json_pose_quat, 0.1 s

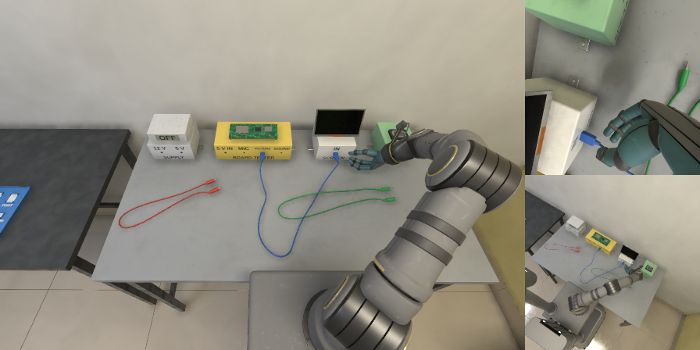R 545 -139 77, 47 83 -30, -10 -28 -95, 16, tips 12 25 104, 18 54 105, 4 55 105. Base. Head 0 54. Camera 13 158 708, 59 0 -81, 0 -100 0
{"arm": {"position": [0.545, -0.139, 0.077], "rotation": [0.570, -0.783, 0.187, -0.165], "gripper": 0.016, "thumb": [0.012, 0.025, 0.104], "index": [0.018, 0.054, 0.105], "middle": [0.004, 0.055, 0.105]}, "base": [0.000, 0.000, 0.000], "head": [0.000, 0.943]}

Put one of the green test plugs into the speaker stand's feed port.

{"arm": {"position": [0.520, -0.141, 0.100], "rotation": [0.564, -0.788, 0.185, -0.165], "thumb": [0.012, 0.026, 0.104], "middle": [0.004, 0.054, 0.105]}}
